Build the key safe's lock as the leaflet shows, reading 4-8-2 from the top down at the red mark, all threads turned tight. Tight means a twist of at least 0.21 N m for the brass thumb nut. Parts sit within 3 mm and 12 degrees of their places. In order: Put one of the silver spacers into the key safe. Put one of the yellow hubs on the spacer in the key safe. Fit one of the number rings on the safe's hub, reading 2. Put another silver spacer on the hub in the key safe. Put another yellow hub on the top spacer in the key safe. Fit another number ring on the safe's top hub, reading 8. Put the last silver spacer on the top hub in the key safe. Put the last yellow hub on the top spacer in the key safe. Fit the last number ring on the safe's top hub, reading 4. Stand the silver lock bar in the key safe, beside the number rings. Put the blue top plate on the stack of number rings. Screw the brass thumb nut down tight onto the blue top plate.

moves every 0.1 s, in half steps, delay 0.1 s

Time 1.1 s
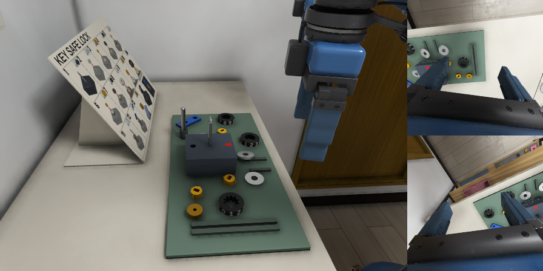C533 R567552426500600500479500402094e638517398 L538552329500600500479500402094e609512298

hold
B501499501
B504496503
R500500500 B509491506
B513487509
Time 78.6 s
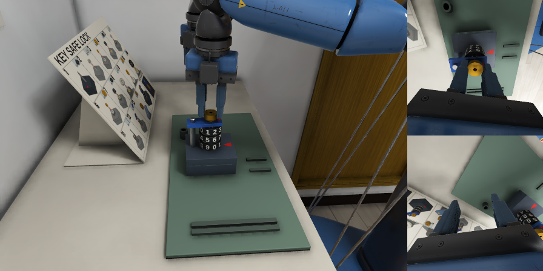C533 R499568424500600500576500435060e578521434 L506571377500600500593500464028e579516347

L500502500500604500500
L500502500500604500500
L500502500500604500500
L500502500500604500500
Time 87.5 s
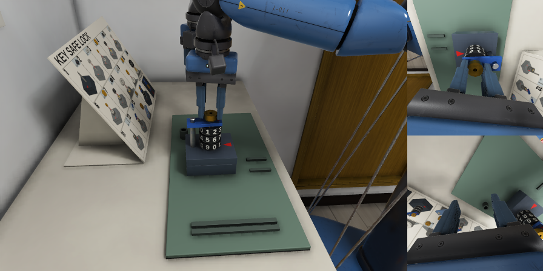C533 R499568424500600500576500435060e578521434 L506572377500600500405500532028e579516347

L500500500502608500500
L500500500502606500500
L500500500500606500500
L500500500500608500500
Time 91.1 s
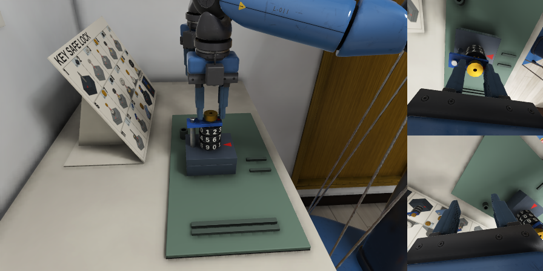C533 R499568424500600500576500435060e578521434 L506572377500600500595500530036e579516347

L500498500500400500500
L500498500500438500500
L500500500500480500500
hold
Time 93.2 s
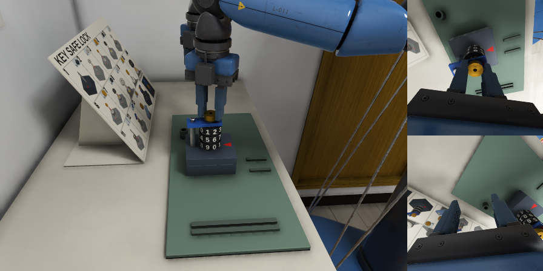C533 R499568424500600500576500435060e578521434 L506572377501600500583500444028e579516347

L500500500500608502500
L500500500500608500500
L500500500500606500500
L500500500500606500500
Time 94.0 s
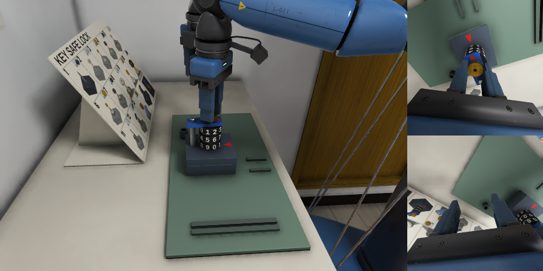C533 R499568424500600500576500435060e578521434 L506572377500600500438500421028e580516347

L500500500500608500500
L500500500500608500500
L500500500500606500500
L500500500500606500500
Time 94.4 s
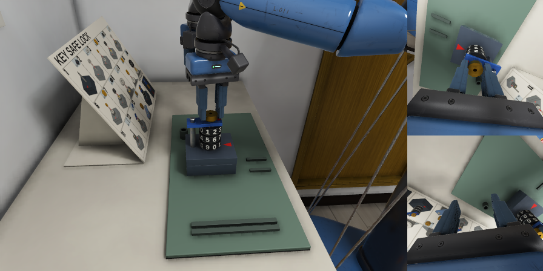C533 R499568424500600500576500435060e578521434 L506572377500600500400500492028e580517347

L500500500500608500500
L500500500500608500500
L500500500500606500500
L500500500500606500500
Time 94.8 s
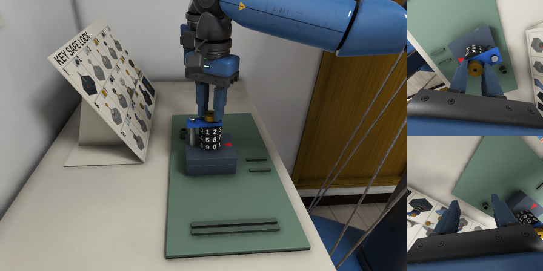C533 R499568424500600500576500435060e578521434 L506572377500600500426500568028e580517347

L500500500500606500500
L500500500500606500500
L500500500500600500510
L500500500500562500508
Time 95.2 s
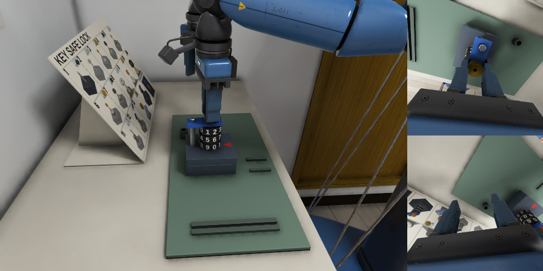C533 R499568424500600500576500435060e578521434 L506572377500600500498500600028e580516347

hold
hold
L500500500500500500500
hold
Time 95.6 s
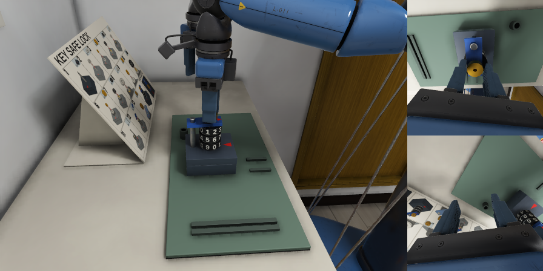C533 R499568424500600500576500435060e578521434 L506572377500600500516500599036e580516347

L500498500500492500500
L500498500500454500500
L502498500500414500500
L502500500500398500500
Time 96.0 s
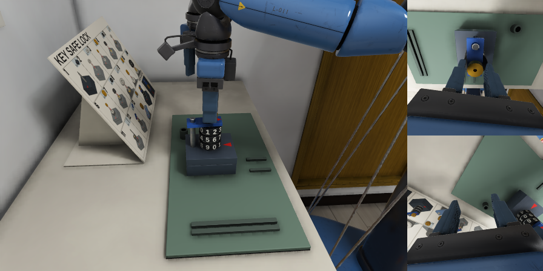C533 R499568424500600500576500435060e578521434 L505572377500600500492500600036e580516347

L500500500500394500500
L500500500500394500500
L500498500500392500500
L500498500500392500500
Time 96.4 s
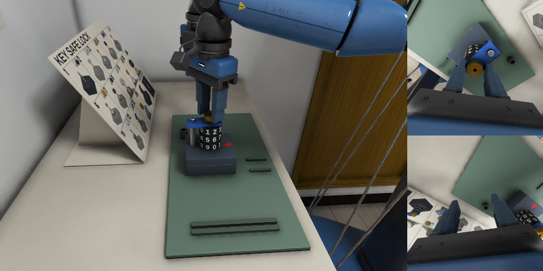C533 R499568424500600500576500435060e578521434 L506572377500600500422500562036e580516347

L500500500500394500500
L500500500500394500500
L502498500500394500500
L502498500500394500500
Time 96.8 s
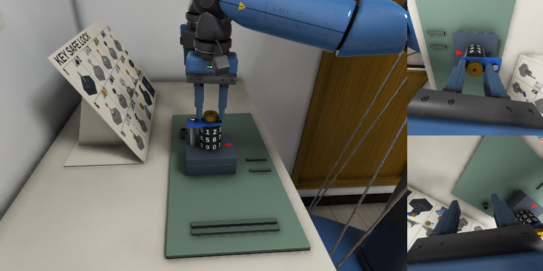C533 R499568424500600500576500435060e578521434 L506572377500600500401500485036e580517347

L500500500500394500500
L500500500500392500500
L500500500500392500500
L500500500500394500500
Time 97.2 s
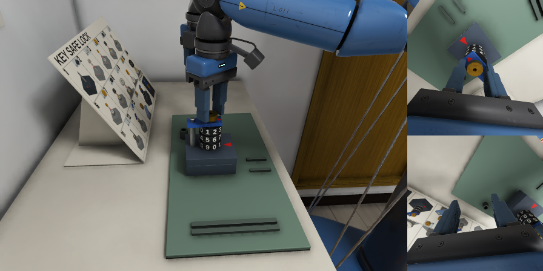C533 R499568424500600500576500435060e578521434 L506572377500600500444500417036e580516347

L500498500500394500500
L500498500502394500500
L500498500502394500500
L502500500500392500500
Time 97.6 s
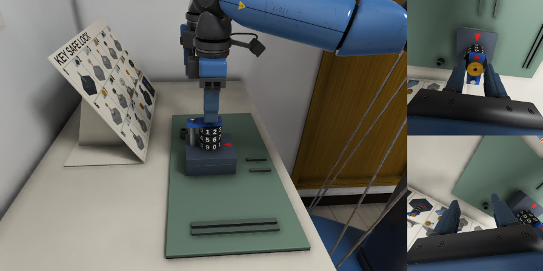C533 R499568424500600500576500435060e578521434 L505572377500600500522500402036e580516347

L502500500500392500500
L500500500500394500500
L500498500500394500500
L500498500500394500500
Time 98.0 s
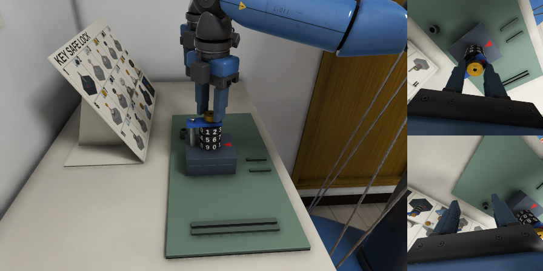C533 R499568424500600500576500435060e578521434 L506572377500600500587500450036e580516347

L500500500500394500500
L500500500500392500500
L500498500500392500500
L500498500500394500500
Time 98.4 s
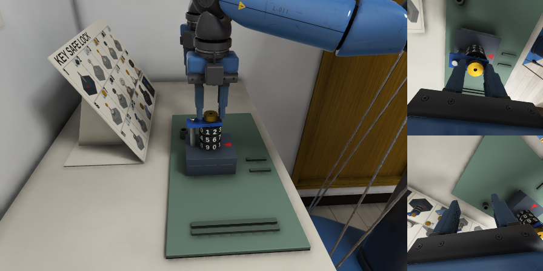C533 R499568424500600500576500435060e578521434 L506572377500600500595500530036e579516347

L500500500500402500500
L502500500500438500500
hold
hold
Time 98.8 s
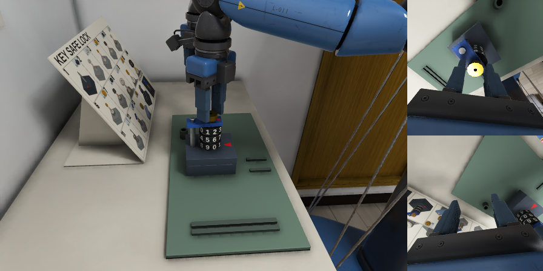C533 R499568424500600500576500435060e578521434 L506572377500600500563500577036e579516347

L500500500500500500500
hold
L500498500500500500479
hold
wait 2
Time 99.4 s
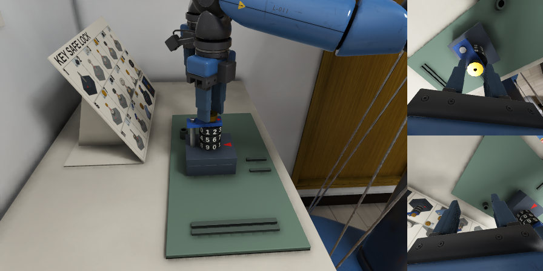C533 R499568424500600500576500435060e578521434 L506571377500600500563500577029e579516347

hold
hold
L500500500500508500500
L500500500500546500500
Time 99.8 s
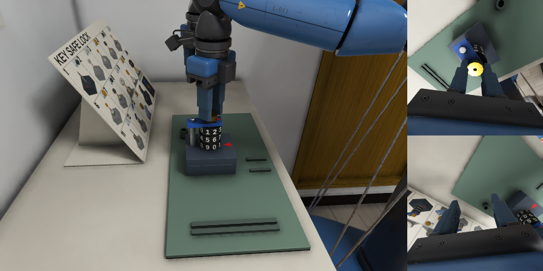C533 R499568424500600500576500435060e578521434 L506571377500600500565500576028e579516347

L500500500500586500500
L500500500500604500500
L500500500500606500500
L500500500500606500500
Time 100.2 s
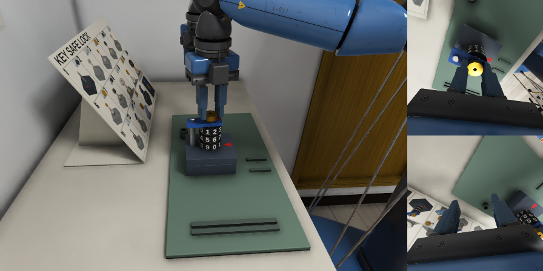C533 R499568424500600500576500435060e578521434 L506572377500600500599500513028e579516347

L500500500500606500500
L500500500500608500500
L500500500500608500500
L500500500500608500500
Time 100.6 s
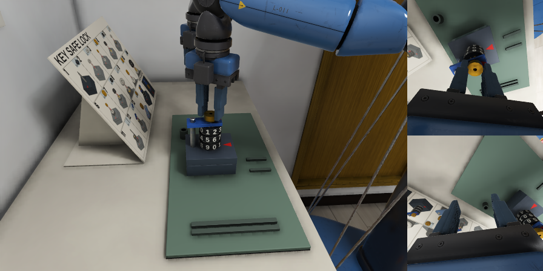C533 R499568424500600500576500435060e578521434 L506572377500600500577500436028e579516347

L500500500502606500500
L500500500500606500500
L500500500500606500500
L500500500500606500500
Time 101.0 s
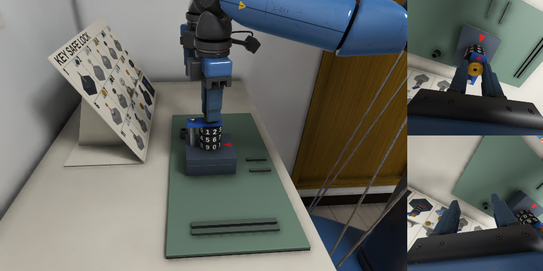C533 R499568424500600500576500435060e578521434 L506572377500600500505500400028e580516347

L500500500500608500500
L500500500500608500500
L500500500500606500500
L500500500500606500500
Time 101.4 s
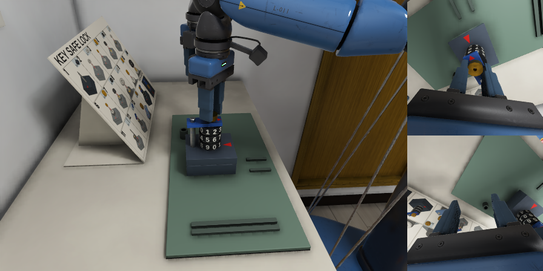C533 R499568424500600500576500435060e578521434 L506572377500600500431500428028e580516347

L500500500500608500500
L500500500500606500500
L500500500500606500500
L500500500500608500500
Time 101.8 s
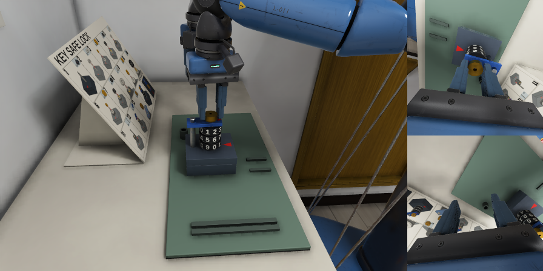C533 R499568424500600500576500435060e578521434 L506572377500600500400500502028e580516347

L500500500500608500500
L500500500500608500500
L500500500500606500500
L500500500500606500500
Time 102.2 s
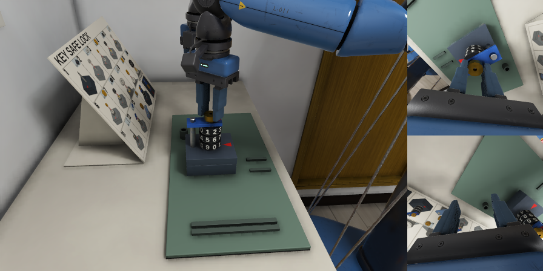C533 R499568424500600500576500435060e578521434 L506572377500600500434500575028e580516347

L500500500500608500500
L500500500500606500500
L500500500500598500510
L500500500500562500508
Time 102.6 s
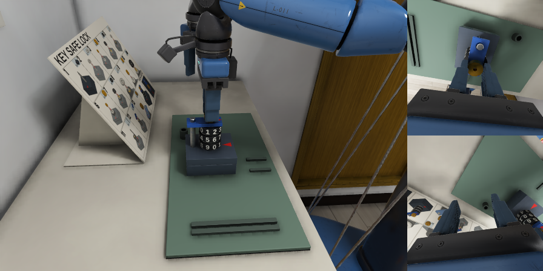C533 R499568424500600500576500435060e578521434 L506572377500600500507500600028e580516347

hold
hold
L500500500500500500500
hold
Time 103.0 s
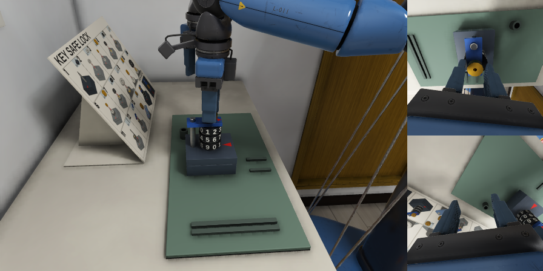C533 R499568424500600500576500435060e578521434 L506572377500600500516500599036e579516347

L500500500500494500500
L500500500500458500500
L500498500500420500500
L502498500500404500500
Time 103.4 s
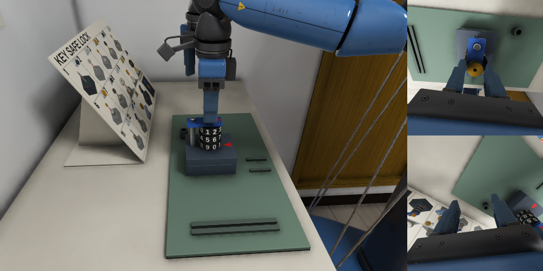C533 R499568424500600500576500435060e578521434 L505572377500600500485500599036e579516347

L502500500500402500500
L500500500500400500500
L500498500500400500500
L500498500500402500500
